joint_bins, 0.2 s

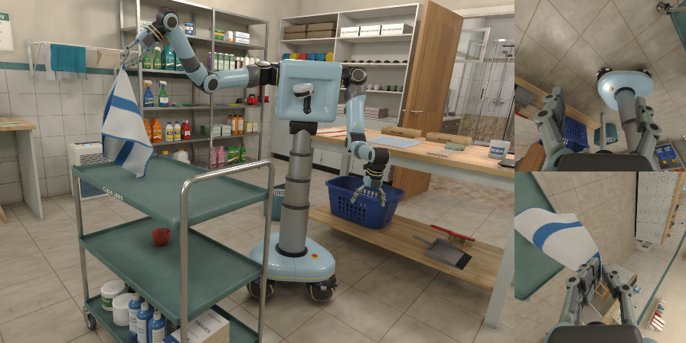R joints 71 47 64 -6 -101 -70, 516 -759 1265, 24 -65 -72, 36 -63 68, 3. L joints 23 0 75 0 -110 0, 450 242 745, -23 0 -97, 0 -100 0, 104. Torso joints 467. Camera 1790 -269 1233, -96 2 -27, 0 100 6

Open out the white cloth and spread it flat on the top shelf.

140 124 110 100 137 143 14 128 128 128 128 128 128 255 128
